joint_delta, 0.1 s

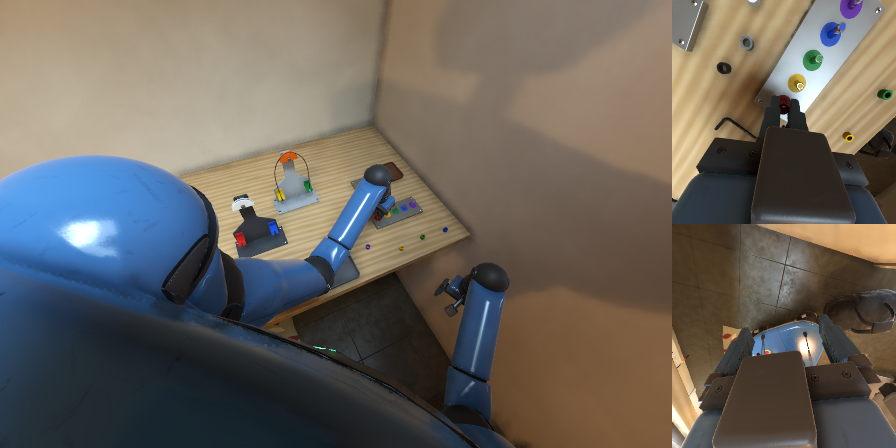R joints -9 8 98 0 -103 19, 490 -148 772, 5 1 -100, -17 -99 -2, 94. L joints -1 25 87 2 -96 -8, 633 192 846, 27 -5 -96, -18 -98 0, 15. Torso joints 629. Camera 92 38 1545, 49 30 -82, 53 -85 0

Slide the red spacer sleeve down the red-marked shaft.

L500498493500509500486
